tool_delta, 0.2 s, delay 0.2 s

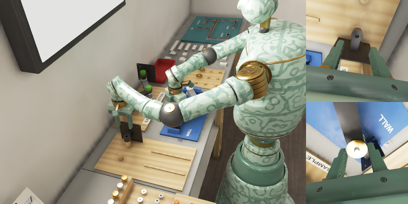R 38 919 1163, -1 100 0, 59 0 -81, 41. L -205 877 1035, 0 100 0, -93 0 36, 50. Base. Camera 1018, -5 59 81, 100 8 0

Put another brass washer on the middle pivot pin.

R500500495500500500512 L500500500 B500500500
